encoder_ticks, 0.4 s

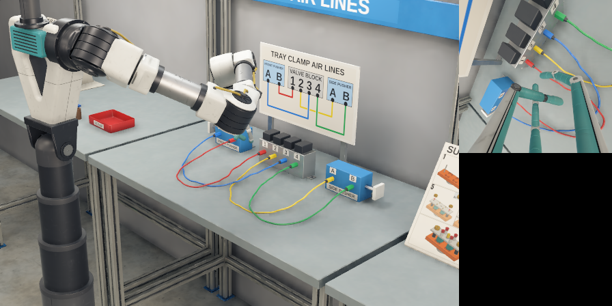R joints 52 44 -54 95 -133 81 44, 637 -202 118, 42 -2 -91, -91 5 -42, 46, tips 0 53 154, 15 9 199, -16 9 200. Torso joints 492. Base. Camera -1097 -1633 980, 70 61 -38, 66 -75 0
2636,2548,1436,3132,531,2966,2543,46,0,53,154,15,9,199,-16,9,200,492,0,0,2048

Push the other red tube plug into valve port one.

2660,2598,1445,3269,576,3053,2611,46,0,53,154,15,9,199,-16,9,200,491,0,0,2048
